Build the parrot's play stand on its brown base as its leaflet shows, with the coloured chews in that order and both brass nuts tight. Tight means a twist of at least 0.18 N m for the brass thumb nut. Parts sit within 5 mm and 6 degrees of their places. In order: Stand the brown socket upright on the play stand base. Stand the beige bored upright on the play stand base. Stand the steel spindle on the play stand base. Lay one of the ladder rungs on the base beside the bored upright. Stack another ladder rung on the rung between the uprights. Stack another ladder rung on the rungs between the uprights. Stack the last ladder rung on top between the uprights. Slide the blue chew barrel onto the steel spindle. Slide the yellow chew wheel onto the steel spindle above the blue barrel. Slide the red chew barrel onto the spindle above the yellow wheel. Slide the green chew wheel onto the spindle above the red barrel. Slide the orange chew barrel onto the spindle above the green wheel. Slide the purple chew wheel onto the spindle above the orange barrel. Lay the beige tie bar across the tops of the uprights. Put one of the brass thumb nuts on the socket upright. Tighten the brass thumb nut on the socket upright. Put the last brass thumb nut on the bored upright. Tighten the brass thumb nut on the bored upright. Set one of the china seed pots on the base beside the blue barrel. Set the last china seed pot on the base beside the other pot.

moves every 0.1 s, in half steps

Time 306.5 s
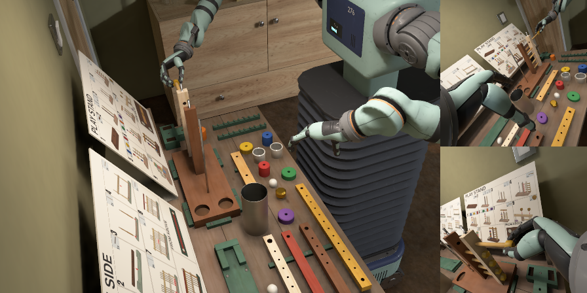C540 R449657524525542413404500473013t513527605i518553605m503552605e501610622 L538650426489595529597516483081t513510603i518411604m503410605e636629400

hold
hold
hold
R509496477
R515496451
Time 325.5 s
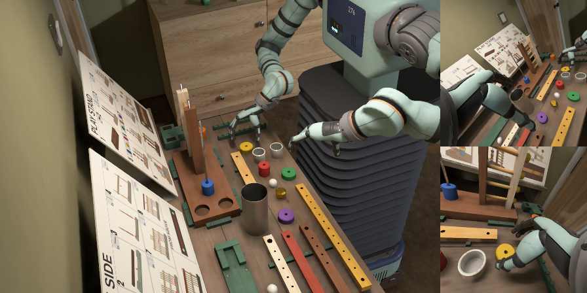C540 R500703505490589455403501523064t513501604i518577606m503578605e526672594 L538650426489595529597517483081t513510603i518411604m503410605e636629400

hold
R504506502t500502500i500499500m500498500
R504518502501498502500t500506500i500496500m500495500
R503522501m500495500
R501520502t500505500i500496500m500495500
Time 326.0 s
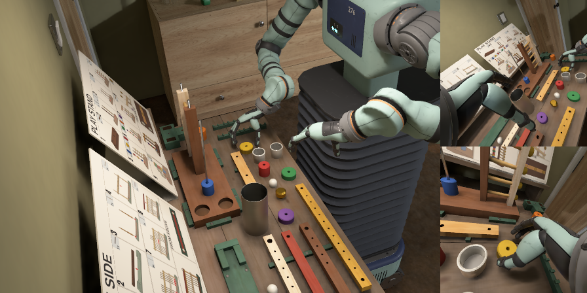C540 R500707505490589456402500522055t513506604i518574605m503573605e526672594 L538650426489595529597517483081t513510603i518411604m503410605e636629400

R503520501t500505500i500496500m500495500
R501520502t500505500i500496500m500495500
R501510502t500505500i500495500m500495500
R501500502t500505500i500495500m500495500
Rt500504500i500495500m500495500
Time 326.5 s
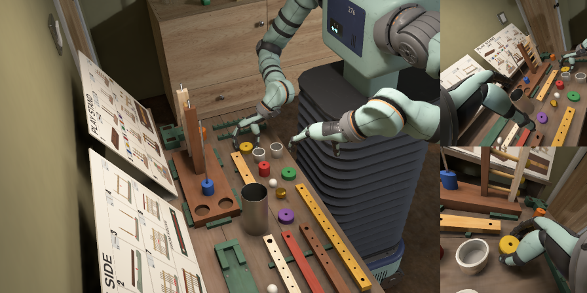C540 R500711504490589456402500522041t513513604i518567606m503566605e527672593 L538650426489595529597517483081t513510603i518411604m503410605e636629400

Rt500504500i500495500m500495500
Rt500499500i500495500m500501500
Ri500499500m500499500
Rt500505499i500498499m500498499
R501494502t500510499i499496499m500496499
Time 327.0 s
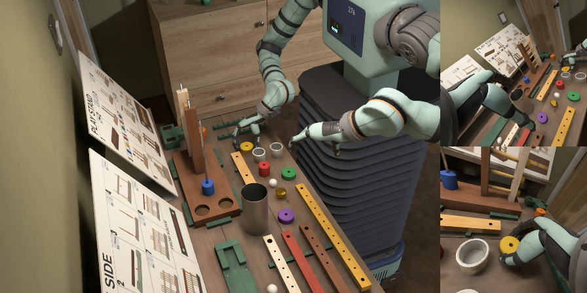C540 R500711504490589456402500522038t513513604i518563605m503564605e527672593 L538650426489595529597517483081t513510603i518411604m503410605e636629400

R501470502m500497499e494496499
R498444501e494496494
R494424492500502500500i500495499m500496499e497502481
R489414481500504500500t501509499e498506461
R481410465500506500500i500494499e498508436
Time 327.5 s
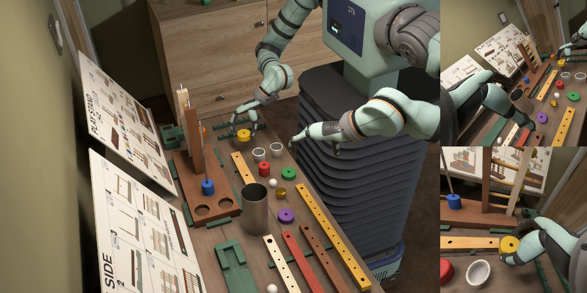C540 R498693501489589456403500524037t513514604i518563605m503564605e526673589 L538650426489595529597517483081t513510603i518411604m503410605e636629400

R474412450500508500500t501511498m501495499e495504414
R469414444500508500500e495498402
R468412442498508501500e496488397
R468412442499510503500e494478395
R468412442501510502500e491466397
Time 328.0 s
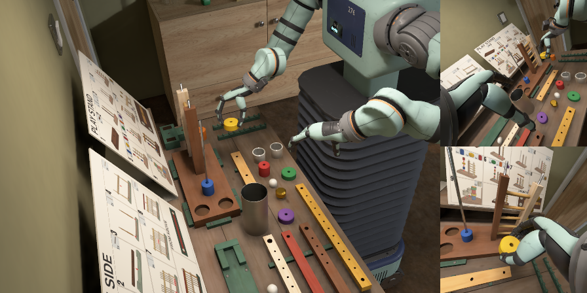C540 R489670485486589457405500532036t513514604i518563605m504564605e525671563 L538650426489595529597516483081t513510603i518411604m503410605e636629400

R468412442500510500500e480450405
R470412441498508501500e462434419
R469412439499508503500e450418430
R468414442499510503500e446406438
R469416444498510501500e446398449
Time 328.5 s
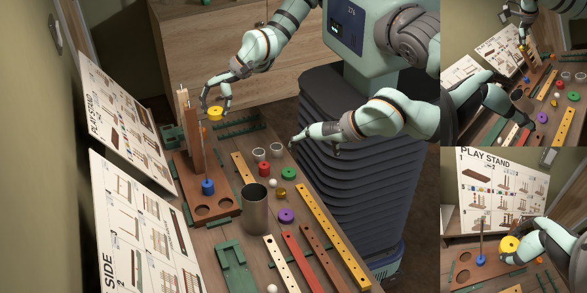C540 R480647467482590459408500540036t513514604i518563605m504564605e515651540 L538650426489595529597516483081t513510603i518411604m503410605e636629400

R470420445498508501500e449390457
R471436447498508501500e457388469
R472458451497508502500e469396475
R477484465497506502500e480424485
R484506480498504501500e488456493
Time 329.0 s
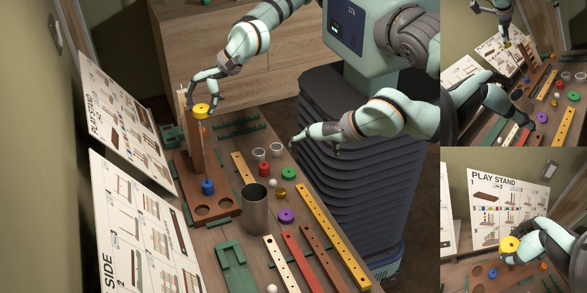C540 R473637454479590461411500546036t513514604i518563605m504564605e506625531 L538650426489595529597517483081t513510603i518411604m503410605e636629400

R491508494e493478500
R497500502
hold
hold
hold
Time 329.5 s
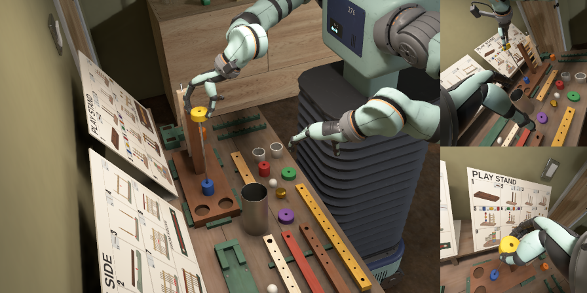C540 R472638453479589460411500546036t513514604i518563605m504564605e506622531 L538650426489595529597517483081t513510603i518411604m503410605e636629400

R501502502503500501500
R500506500507500500500e503486493
R501510502e498484497
R501514504e496494501
R501524504500500500500e499506503
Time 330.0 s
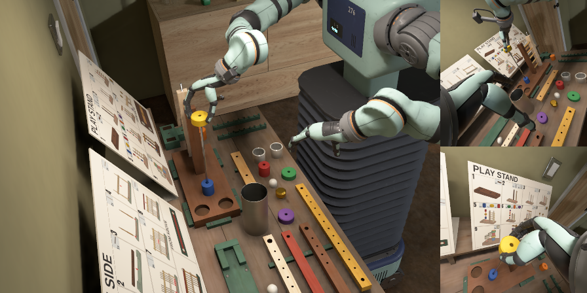C540 R472642453479591463411498546036t513514604i518563605m504564605e505621531 L538650426489595529597517483081t513510603i518411604m503410605e636629400

R499538503e501514502
R499556503e504522502
R499574503
R499580503501500497500e507524503
R499586503e504516502
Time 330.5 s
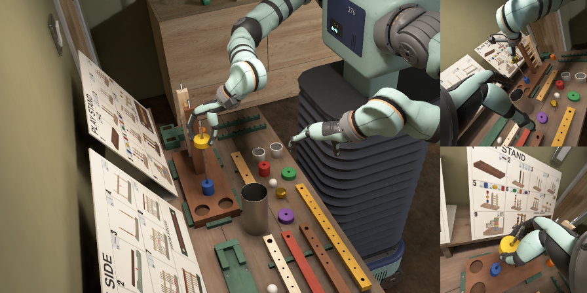C540 R471661453480591464412499547036t513514604i518563605m504564605e506627532 L538650426489595529597517483081t513510603i518411604m503410605e636629400

R501586502e503508498
R501586502e506500494
R499584503501498497500e508494487
R499580503e515502483
R499568503e520516484
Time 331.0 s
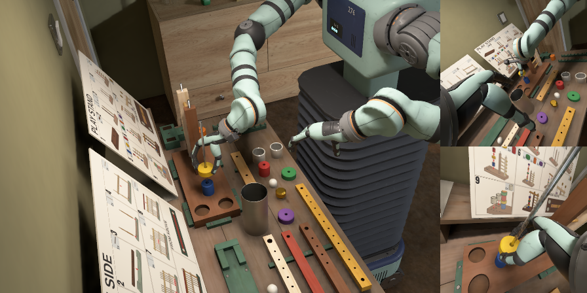C540 R471685453480591464411499546036t513514604i518563605m504564605e508628530 L538650426489595529597517483081t513510603i518411604m503410605e636629400

R501554504e522522485
R501538504
R501524504
R502510503
hold
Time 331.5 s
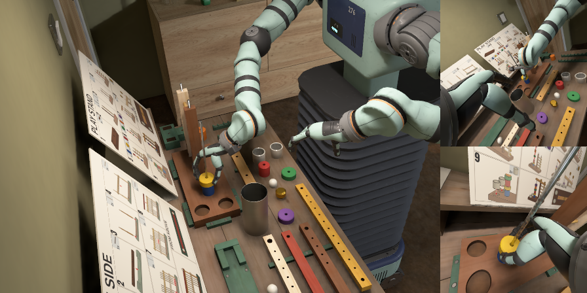C540 R470693453481591464411499546036t513515604i518563605m504564605e512632528 L538650426489595529597517483081t513510603i518411604m503410605e636629400

Rt499510498m500495499
R501498502
hold
Rt499508499i500496499m500497499 Lt500498501i500502501m500503500
R502500503t500503500i500499500m500499500 Lt500492501i500508501m500508500
Rt500499500i500501500m500501500 L501494502t500489501i500511501m500512500
Rt500499500i500501500m500501500 L501496502t500487500i500512500m500512500
